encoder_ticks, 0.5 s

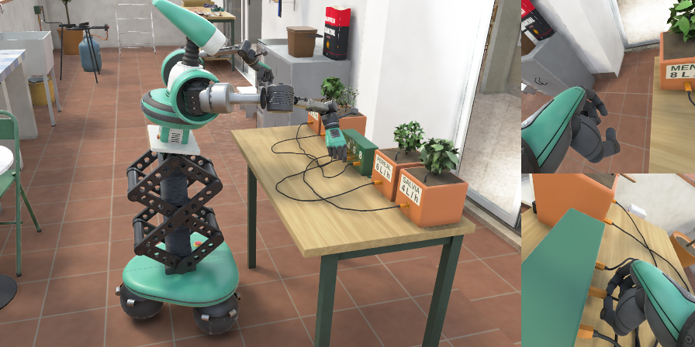R joints 107 31 -115 74 -108 96 -31, 615 -286 33, 19 -4 -98, -21 -98 0, 0, tips 16 37 106, 19 53 108, 7 46 62, -10 43 55, -22 42 51. L joints 99 87 -74 129 66 -83 81, 477 327 192, 11 -17 -98, -82 -57 1, 12, tips 18 -28 107, 17 -66 108, 7 -43 75, -10 -40 66, -21 -39 59. Torso joints 194. Base. Camera -160 -1827 758, 25 87 -42, 96 -27 1
3263,2401,742,2887,814,3138,1694,0,16,37,106,19,53,108,7,46,62,-10,43,55,-22,42,51,3173,3036,1207,3519,2794,1104,2970,12,18,-28,107,17,-66,108,7,-43,75,-10,-40,66,-21,-39,59,194,0,0,2048

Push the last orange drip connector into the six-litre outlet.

3262,2398,742,2880,813,3136,1691,0,19,54,96,22,37,97,7,46,62,-10,43,56,-22,42,51,3173,3036,1207,3519,2794,1105,2970,12,18,-27,106,17,-67,108,7,-43,74,-10,-40,66,-22,-39,59,194,0,0,2048
